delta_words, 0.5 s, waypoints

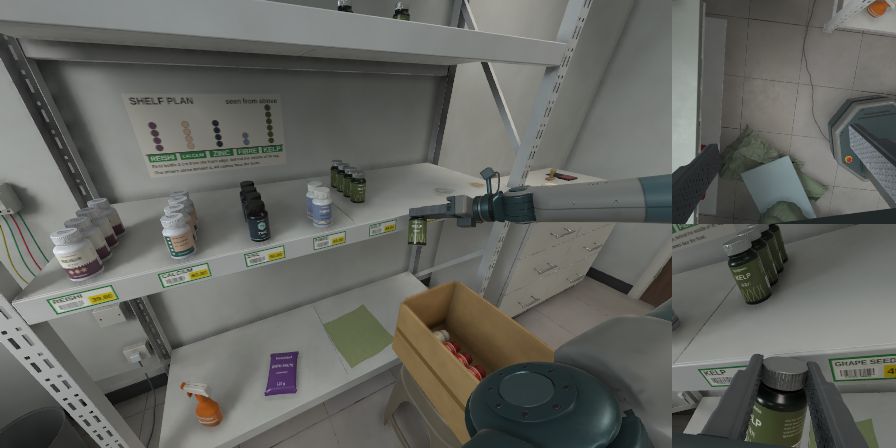R 250 318 673, -63 40 67, 77 42 48, 42. L -711 0 -101, 0 100 0, 76 0 64, 128. Base. Head -40 28. Camera 1105, 0 46 89, 100 0 0

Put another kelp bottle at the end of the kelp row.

R left 69 up 108 away 23 tipaway 20 ccw 27 tipleft 7 close 10 L right 0 tipaway 0 B500500500
